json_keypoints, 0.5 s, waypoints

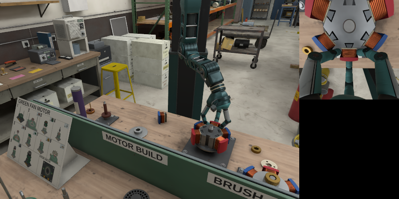R 382 135 855, 5 -1 -100, -77 -64 -3, 35, tips 0 -32 151, 26 15 151, -12 7 152. Base. Camera 1159 -12 1383, -87 -16 -47, -17 98 -3
{"arm": {"points": [376.4, 136.5, 974.6, 403.1, 152.4, 855.6, 361.2, 117.6, 854.0], "thumb": [0.0, -32.5, 151.2], "index": [26.3, 15.2, 150.9], "middle": [-12.0, 7.0, 151.5]}, "base": [0.0, 0.0, 0.000]}

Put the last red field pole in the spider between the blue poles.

{"arm": {"points": [375.3, 132.2, 998.2, 412.4, 157.4, 879.5, 348.7, 105.0, 877.2], "thumb": [0.0, -37.8, 151.7], "index": [41.2, 24.0, 152.2], "middle": [-31.6, 18.4, 152.4]}, "base": [0.1, 0.0, -0.001]}
